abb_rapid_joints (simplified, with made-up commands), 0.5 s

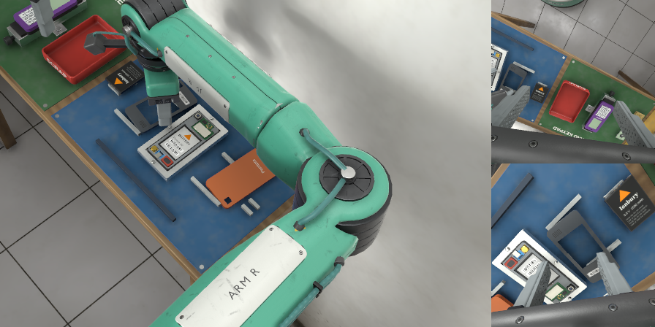R joints 88 18 -94 87 -92 84 -59, 611 -10 50, 1 2 -100, 78 63 2, 61. L joints 105 42 -88 109 105 -98 67, 532 176 232, 0 0 -100, 0 100 0, 110. Torso joints 547. Camera 122 -379 919, 46 19 -87, 48 -87 6
T_ROB_R: MoveAbsJ [88.4,17.8,-94.4,87.3,-91.7,83.9,-59.3], v10, fine, tool0;
T_ROB_R: g_MoveTo 61.1;
T_ROB_L: MoveAbsJ [105.4,42.4,-88.2,108.5,104.6,-97.8,67.3], v10, fine, tool0;
T_ROB_L: g_MoveTo 110.0;
Set_torso [547.1];

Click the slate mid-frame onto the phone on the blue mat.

T_ROB_R: MoveAbsJ [86.0,17.8,-92.7,88.6,-91.1,80.0,-86.1], v80, fine, tool0;
